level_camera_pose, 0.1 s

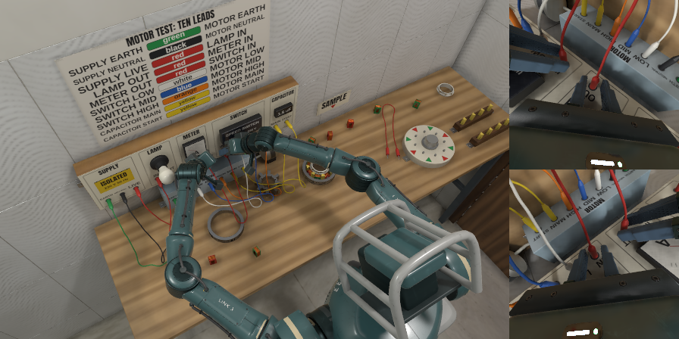R -105 1094 815, -63 72 30, -76 -49 -42, 26. L -176 1096 777, 8 71 70, -76 50 -42, 26. Base. Camera 1288, -1 83 56, 100 1 0
R474774454437572530424451458026 L456774444508571570424550458026 B500500500

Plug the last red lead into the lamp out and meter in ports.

R475773453 L456773443
